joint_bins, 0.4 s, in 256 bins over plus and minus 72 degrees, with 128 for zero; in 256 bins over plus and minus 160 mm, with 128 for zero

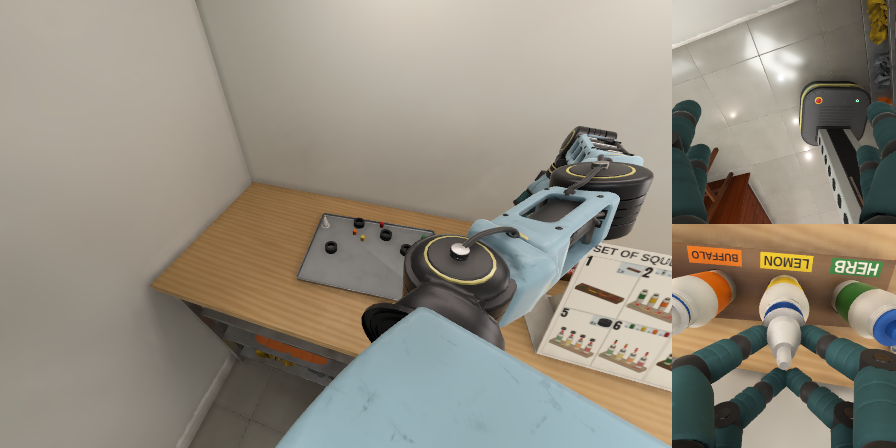R joints 79 122 -101 34 111 -84 -121, -76 -787 182, 0 0 -100, 85 52 0, 18, tips 19 -17 131, 19 17 131, -19 7 131, -19 -4 131. L joints 105 70 -94 103 -83 98 -57, 454 341 265, 0 0 -100, 0 -100 0, 112, tips 19 66 131, 19 -66 131, -19 -66 131, -19 66 131. Torso joints 782. Base. Head -54 44. Camera 99 -68 625, 42 -58 -70, -81 -58 0

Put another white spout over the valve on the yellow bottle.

131 128 125 128 127 129 128 8 128 128 128 128 128 128 128 128 128 128 128 128 128 128 128 128 128 128 128 255 128 128 128 128 128 128 128 128 128 128 128 128 128 128 128 128 128 128
